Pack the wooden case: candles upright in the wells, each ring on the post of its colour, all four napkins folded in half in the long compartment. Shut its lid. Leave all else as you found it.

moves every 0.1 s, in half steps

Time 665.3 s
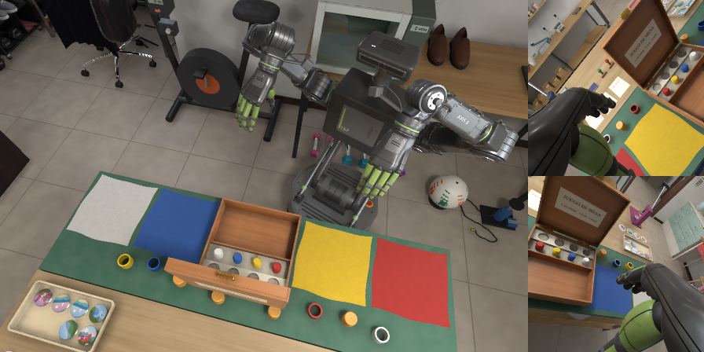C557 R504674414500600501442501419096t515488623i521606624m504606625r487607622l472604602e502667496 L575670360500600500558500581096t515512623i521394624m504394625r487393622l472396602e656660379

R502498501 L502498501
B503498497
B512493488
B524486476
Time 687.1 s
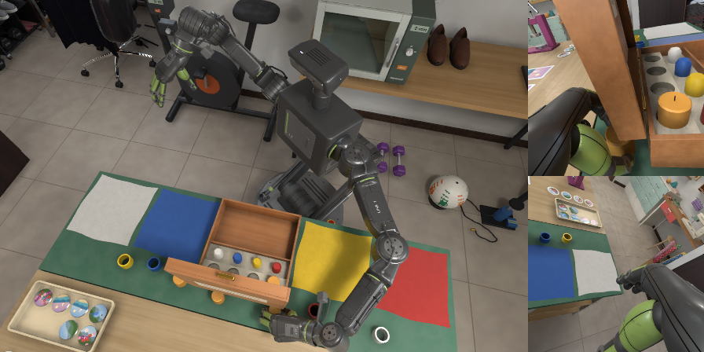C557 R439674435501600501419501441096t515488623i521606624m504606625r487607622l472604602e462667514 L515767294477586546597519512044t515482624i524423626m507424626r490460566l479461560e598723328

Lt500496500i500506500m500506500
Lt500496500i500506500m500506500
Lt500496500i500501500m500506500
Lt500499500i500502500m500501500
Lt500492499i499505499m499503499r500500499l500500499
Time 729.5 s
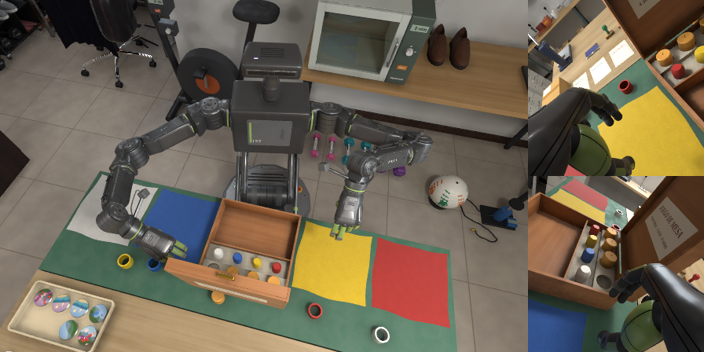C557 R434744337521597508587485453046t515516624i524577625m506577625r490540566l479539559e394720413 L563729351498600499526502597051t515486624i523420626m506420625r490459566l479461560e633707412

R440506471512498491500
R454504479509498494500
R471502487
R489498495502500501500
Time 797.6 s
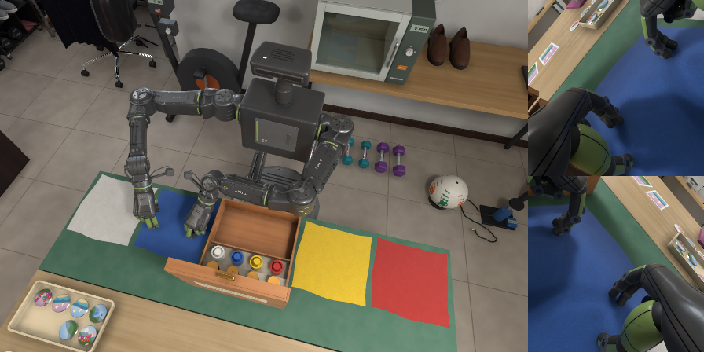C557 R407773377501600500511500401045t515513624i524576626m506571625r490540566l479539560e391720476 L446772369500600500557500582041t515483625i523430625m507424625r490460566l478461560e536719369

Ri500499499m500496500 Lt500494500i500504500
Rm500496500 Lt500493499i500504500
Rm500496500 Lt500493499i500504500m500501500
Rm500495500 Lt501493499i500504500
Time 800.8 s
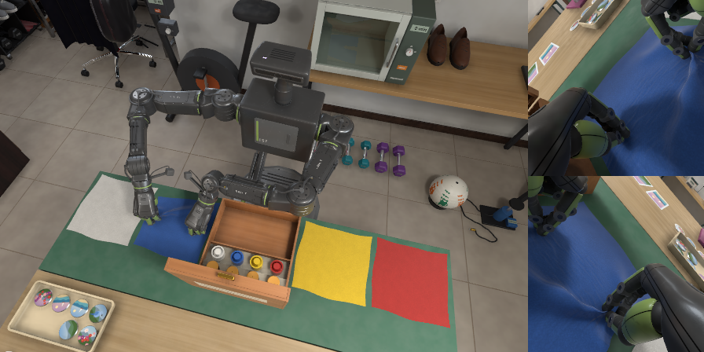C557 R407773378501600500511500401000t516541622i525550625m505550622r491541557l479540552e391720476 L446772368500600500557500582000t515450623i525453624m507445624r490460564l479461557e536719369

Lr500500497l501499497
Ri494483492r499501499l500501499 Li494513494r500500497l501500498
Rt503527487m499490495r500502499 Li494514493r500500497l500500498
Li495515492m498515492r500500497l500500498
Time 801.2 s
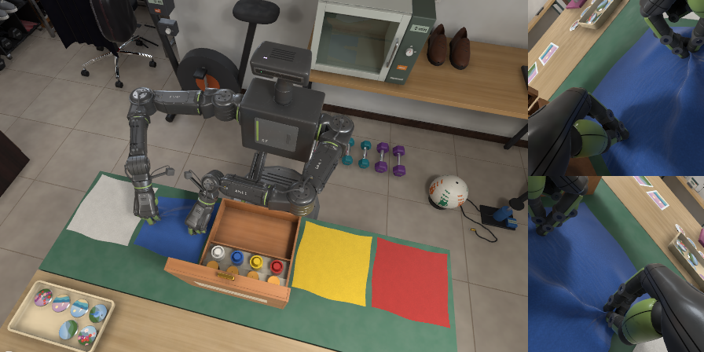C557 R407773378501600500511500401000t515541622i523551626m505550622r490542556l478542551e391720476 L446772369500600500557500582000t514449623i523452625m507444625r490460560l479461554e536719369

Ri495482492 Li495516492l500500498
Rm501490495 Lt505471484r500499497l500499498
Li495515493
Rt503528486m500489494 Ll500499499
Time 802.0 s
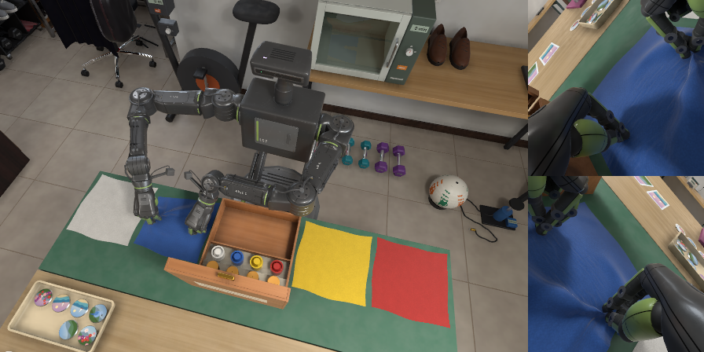C557 R407773378501600500511500401000t515542623i525550626m504549623r490543556l478542551e391720476 L446772369500600500557500582000t515450623i524453625m508445625r490458556l478458551e536719369

hold
hold
Lt505474485m503508495
Lt505477487i494515493m501503499
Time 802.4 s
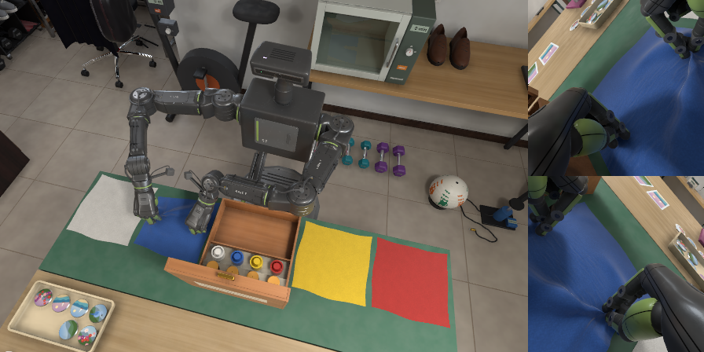C557 R407773378501600500511500401000t516542623i525551626m505549623r490543556l478542551e391720476 L446772369500600500557500582000t515441620i524453625m505457619r490457556l478458551e536719369

Rm499488493 Lm501503499
hold
Lt505478487i494516492
hold
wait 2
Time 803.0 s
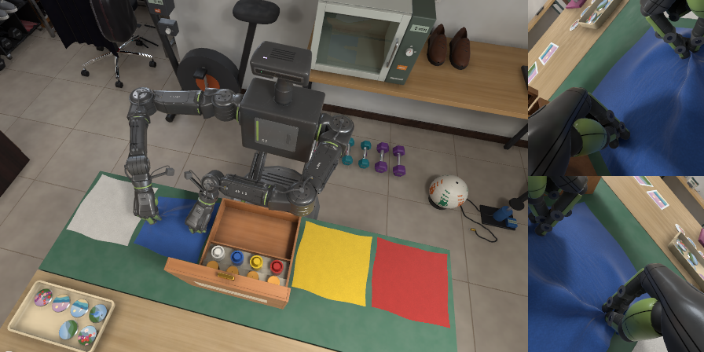C557 R407773378501600500511500401000t516542623i525551626m507549624r490543556l478542551e391720476 L446772369500600500557500582000t515443621i524453625m506457619r490457556l478458551e536719369

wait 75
L502494501497500501500
L502488501495500501500
L502488501
hold
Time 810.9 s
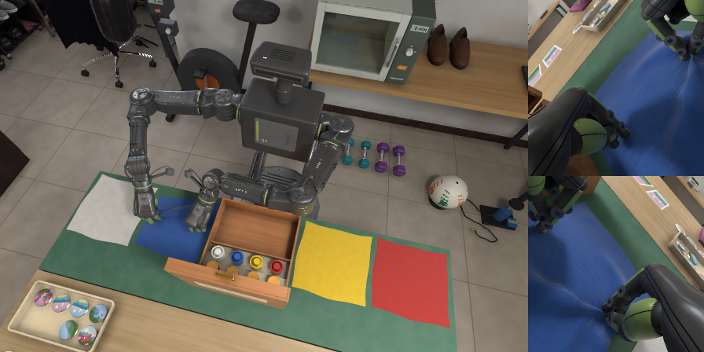C557 R407773378501600500511500401000t516542623i525551626m507549624r490543556l478542551e391720476 L446771369499600498557502582000t516443621i524453625m506457619r490457556l478458551e536718369

hold
Lt499514504i500497500m500488506r500501502l501501501
Lt499515505m500487506r500502505l501502504
Li500497499r500502506l501502506
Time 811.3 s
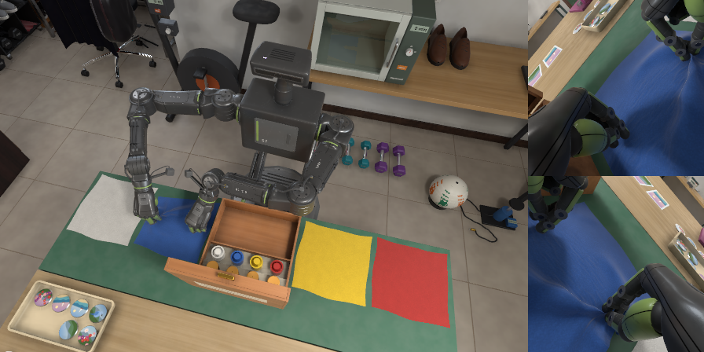C557 R407773378501600500511500401000t516542623i525551626m507549624r490543556l478542551e391720476 L446771369499600498557502582000t515443621i524452624m505456619r490458559l479460553e536718369

L501498498t498514505i501497500r500502506l500501506
Lt498513504m500489505r500501504
Lt498512503i502498501m499490505l500500502
Lt497513503
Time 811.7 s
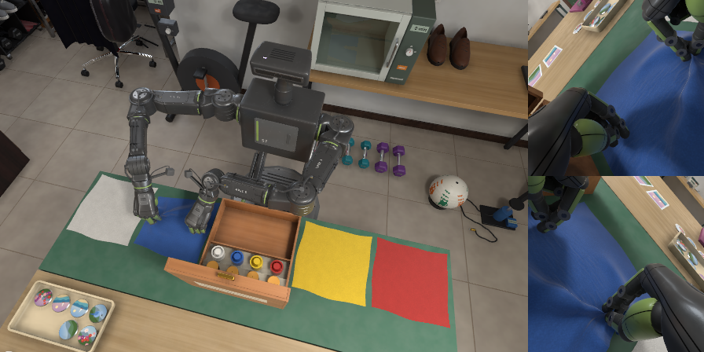C557 R407773378501600500511500401000t516542623i525551626m507549624r490543556l478542551e391720476 L446771369499600498557502582000t515443620i525452623m505455619r490460564l478460558e536718369

hold
Lt497510503i501499501m499491505r500500499l501500499
Lt496512504i502497502m498492504
Lt496520506i504485504m498485506r500501504l501500500
Lt495535508i504464505m498469509r499501524l502504512
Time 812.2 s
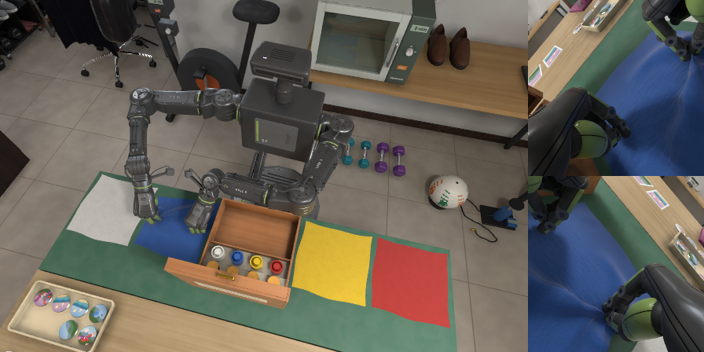C557 R407773378501600500511500401000t516542623i525551626m507549624r490543556l478542551e391720476 L446771369499600498557502582000t516446620i527449625m504453620r490460564l479461558e536718369

Lt491558504i500449501m496452508r497475552l500494538
Lt499546500i496463499m499453501r495443552l495462549
Lt503531497i495478496r498435530l490435531
Lt504518496i496490497m502485497r500457506l494446508
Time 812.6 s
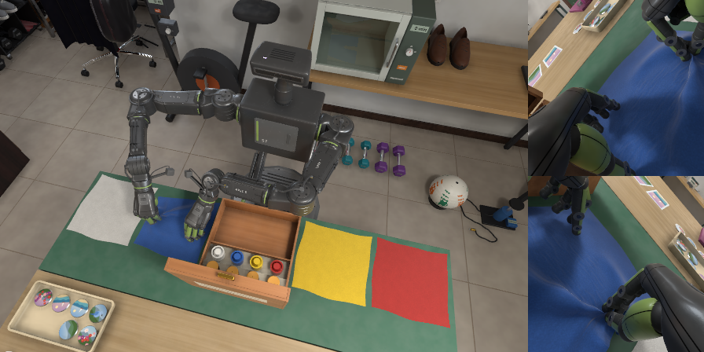C557 R407773378501600500511500401000t516542623i525551626m507549624r490543556l478542551e391720476 L446771369499600498557502582088t511503625i526401626m501398627r486412624l475427610e536718369

Lt502510497l498474495
Li498496498r501494499l500490495
Lt501486501i498512501m501512500r500511500l500511504
Lt501483502r500511500
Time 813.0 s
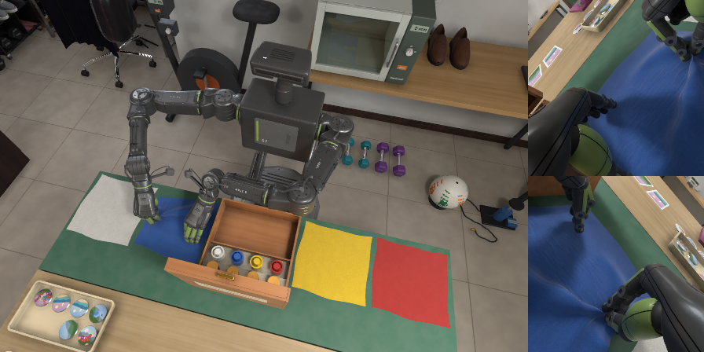C557 R407773378501600500511500401000t516542623i525551626m507549624r490543556l478542551e391720476 L446771369499600498557502582096t513509623i522398626m503396626r488397622l473403606e536718369

L502500501t501484501i499511500m501510500r500511500l500512503
Lt501488500i500509499m500511499r500510499l500502500
Lt501495500i499510500m501511500r500511500l499498499
Lt501495500i499504500m500511500r500505500l499497498
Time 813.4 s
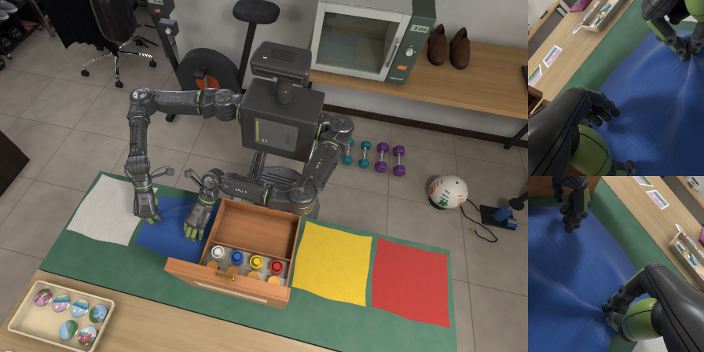C557 R407773378501600500511500401000t516542623i525551626m507549624r490543556l478542551e391720476 L446771369499600498557502582063t515491624i522414625m504412625r488413622l474418611e536718369

Li499505500m500505500r500505500l499497498
Lt500497500i500501500m500500499l499498498
Lt500487499i500508499m500502499l499498498
Lt500496500i500502500m500502500
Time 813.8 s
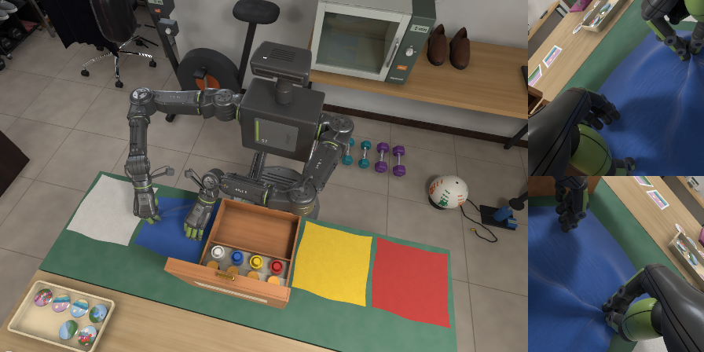C557 R407773378501600500511500401000t516542623i525551626m507549624r490543556l478542551e391720476 L446771369499600498557502582053t515486624i521419625m504417625r488418622l473417610e536718369

Lt501489499i500507500m500506500
Lt500507500i500498500m500501500
Lt500507500m500499500
Li500496500
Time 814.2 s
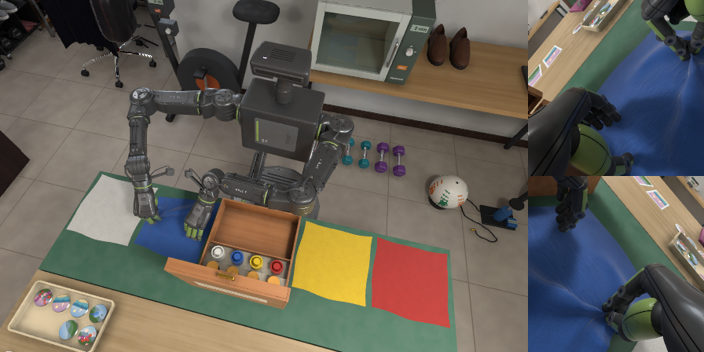C557 R407773378501600500511500401000t516542623i525551626m507549624r490543556l478542551e391720476 L446771369499600498557502582050t515485624i521420625m504420625r488418622l473416609e536718369

hold
hold
L503500499e497506501
Le497508501
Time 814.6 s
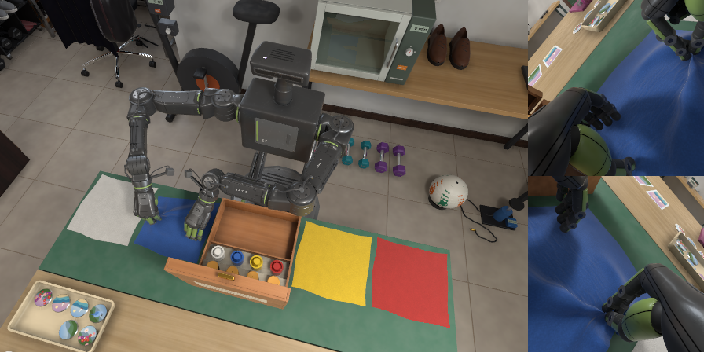C557 R407773378501600500511500401000t516542623i525551626m507549624r490543556l478542551e391720476 L446771369499600498557502582054t515488624i521419625m504419625r488418622l472416609e536719369

hold
L502500501e496512502
Le496518502
hold
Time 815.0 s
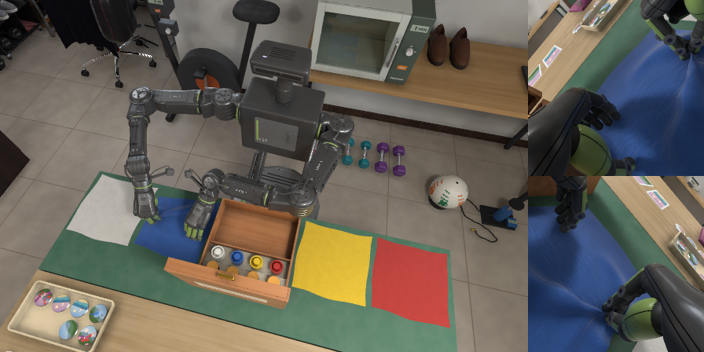C557 R407773378501600500511500401000t516542623i525551626m507549624r490543556l478542551e391719476 L446772369499600498557502582054t515488624i521419625m504419625r488418622l472416609e536721369

hold
hold
L500500500
L500502500
L502504501
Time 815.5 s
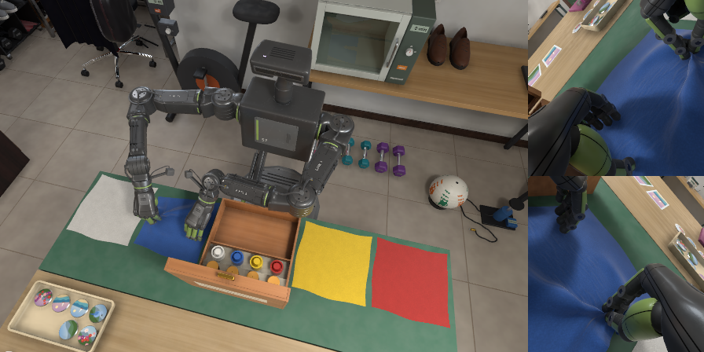C557 R407773378501600500511500401000t516542623i525551626m507549624r490543556l478542551e391719476 L446772369499600498557502582054t515488624i521419625m504419625r488418622l472416609e536722369

L503506499
L503508499
hold
L502510501
L502512501t500500501
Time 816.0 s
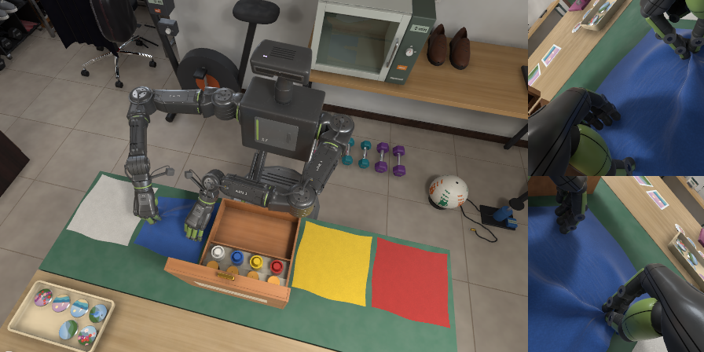C557 R407773378501600500511500401000t516542623i525551626m507549624r490543556l478542551e391719476 L446772369499600498557502582054t515488624i521419625m504419625r488418622l472416609e536722369

L503514499t500500501
hold
L504514500
hold
hold
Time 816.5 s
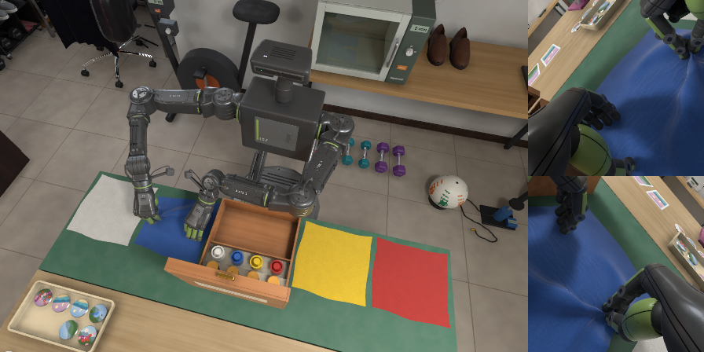C557 R407773378501600500511500401000t516542623i525551626m507549624r490543556l478542551e391719476 L446772369499600499557501582054t515487624i521419625m504419625r488418622l472416609e536722369

L503510499500500500500t500495500i500505500m500504500r500505500l500506500
L503508499503500499500
Li500505500m500505500r500505500l500505500
L503506499i500505500m500504500r500505500l500505500
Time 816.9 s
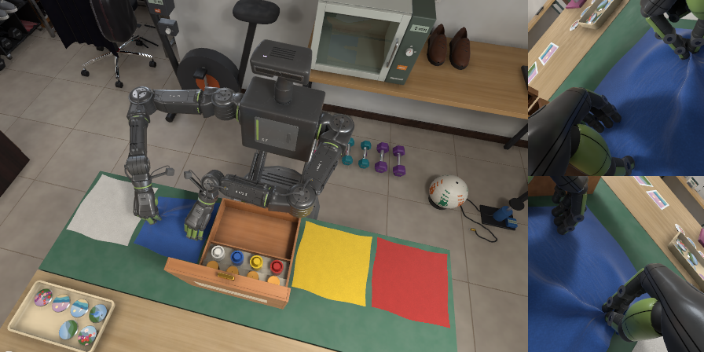C557 R407773378501600500511500401000t516542623i525551626m507549624r490543556l478542551e391719476 L446772369500600500557500582048t514486625i521422625m504423625r488423622l472422609e536722369

Lt500495500i500505500m500504500r500505500l500506500
Lm500504501r500505500
Li500506500m500504501r500505500l500505500
Lt501494500i500506500m500505500r500505500l500505500
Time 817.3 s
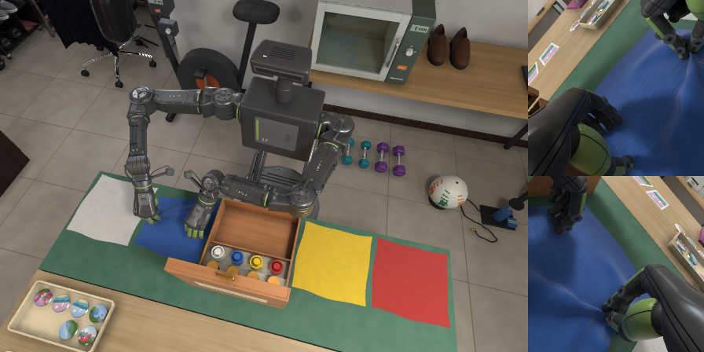C557 R407773378501600500511500401000t516542623i525551626m507549624r490543556l478542551e391719476 L446772369499600500557500582042t514485625i521427626m504427626r488430622l472429609e536722369

Lt501494500i500506500m500506500r500505500l500505500
Lt501493500i500506500r500505500l500505500
Lt501498500i500506500m500506500r500505500l500505500
Li500508499m500506499r500505500l500505500
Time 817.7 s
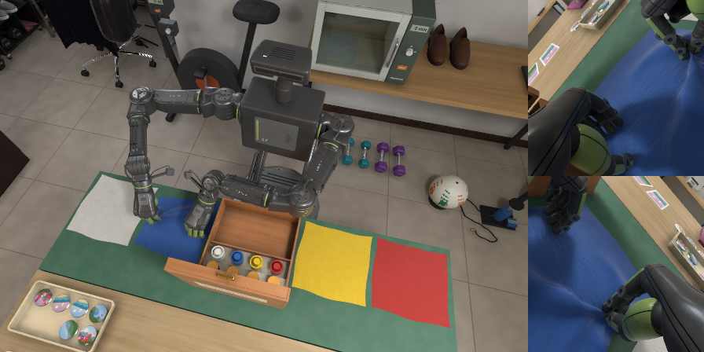C557 R407773378501600500511500401000t516542623i525551626m507549624r490543556l478542551e391719476 L446772369499600500557501582035t515483625i521431626m504434626r488436622l472435609e536722369

Li500503499m500506499r500505500l500505500
Lm500505500r500505500l500505500
Lm500504500r500505500l500505500
Lm500504500r500505500l501505500
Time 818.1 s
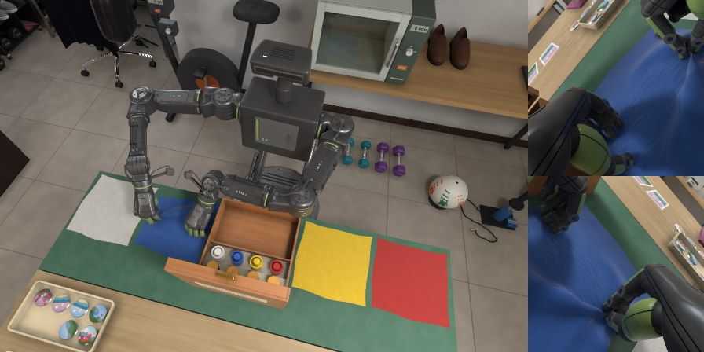C557 R407773378501600500511500401000t516542623i525551626m507549624r490543556l478542551e391719476 L446772369499600500557500582030t515482625i521433625m504441625r488442622l472442609e536722369

Lm500505500r500505500l501505500
Lm500505500r500505500l500505500
Lm500505500r500505500l500505500
Lm500505500r500505500l500505500
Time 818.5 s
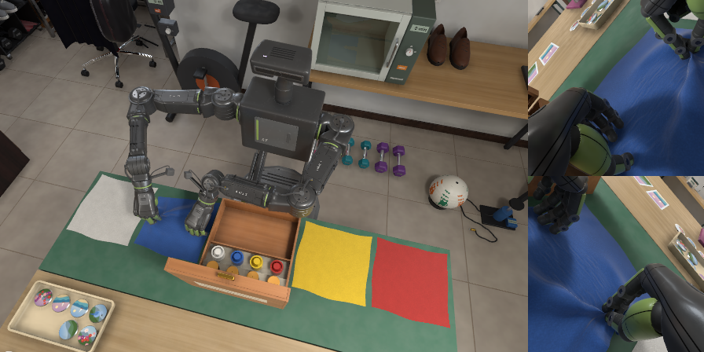C557 R407773378501600500511500401000t516542623i525551626m507549624r490543556l478542551e391719476 L446772369500600500557500582027t515482625i521433625m504446625r488449622l472448609e536722369

Lm500505500r500505500
Lm500505500
Lt500488499i500502500m500502499r500495500l500497500
Lt501474495i500509498m501505497r500494500l500494500
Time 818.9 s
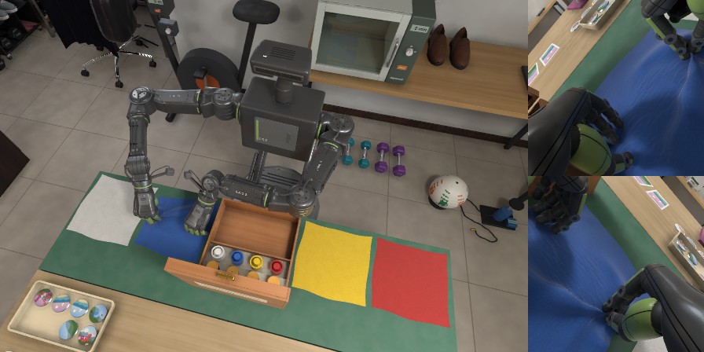C557 R407773378501600500511500401000t516542623i525551626m507549624r490543556l478542551e391719476 L446772369499600500557500582023t515480625i521435625m504450625r488449622l472449609e536722369

Lt503464488i499516495m501508495r500496500l500495500
Lt504463486i499517494m501509496r500501500l500499500
Lt503479491m500507498r500503500l500502500
Lt501487495i500510497m500506498r500503500l500503500
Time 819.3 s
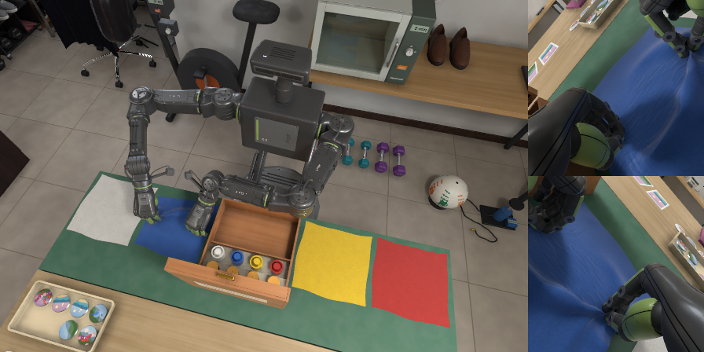C557 R407773378501600500511500401000t516542623i525551626m507549624r490543556l478542551e391719476 L446773369500600500557500582000t517452618i520444623m504457622r488449622l472447609e536723369

Lt498511506i501496503m499497503r500505500l500504500
Lt498509506i501497502l500504500
Lt499506505i500499502
R500498500 L500498500t499501503i500500502
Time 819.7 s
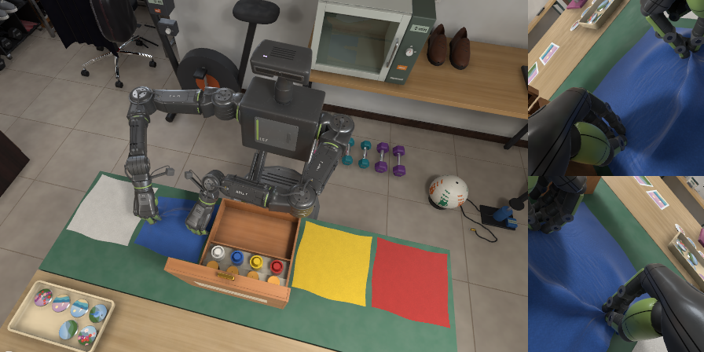C557 R407773378501600500511500401000t516542623i525551626m507549624r490543556l478542551e391719476 L446772369499600500557500582000t516458623i521445624m504455624r488453622l472451609e536722369

Lt499499501i500501501
Lt499497501i500503501m500499501
R503500499 Lt499495500i500504500
Li500505500
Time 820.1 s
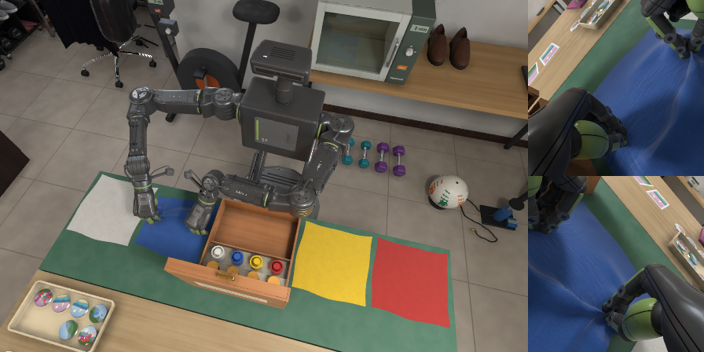C557 R407773378501600501511500401000t516542623i525550626m507549624r490543556l478542551e391719476 L446772369499600500557500582000t516457625i521446626m504454626r488453622l472451609e536722369

Li500507499
L503500502t499507499i500493499m500487500r500486500l500488500
L505496503t499519499i500481498m499478499r498474500l500476500
L508492502t500534498i501464496m499465502r499465501l501468500
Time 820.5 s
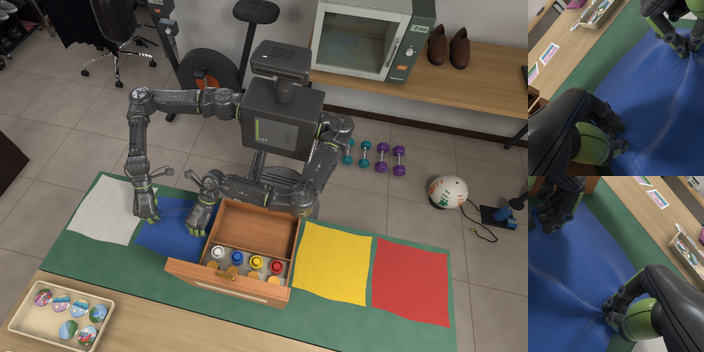C557 R407773378501600501511501401000t516542623i525550626m507549624r490543556l478542551e391719476 L447772369500600500557500582016t515468625i521435625m503438625r486435622l471435610e536722369

Lt500541499i500461499m501463500r501467500l501464497
Lt500532499i500471500m501472500r502476500
Lt500519499i499486501m501482498r501483499l501486496
Lt500508500m500491499r500489499l500493497
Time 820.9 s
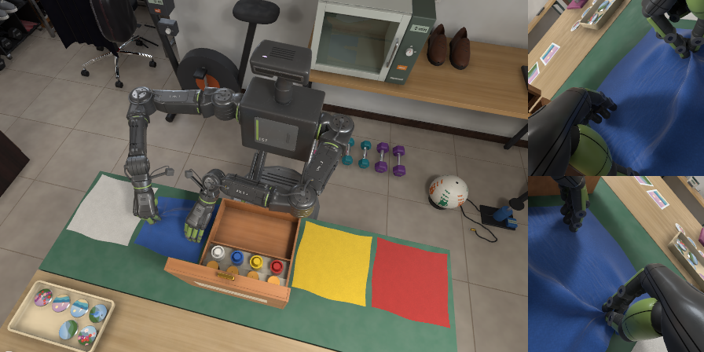C557 R407773378501600501511501401000t516542623i525550626m507549624r490543556l478542551e391719476 L447771369500600500557500582089t515505624i521399625m504403625r488403622l473404606e537722369

Ll500495498
hold
hold
hold
hold
hold
hold
L502498501
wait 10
L502500501
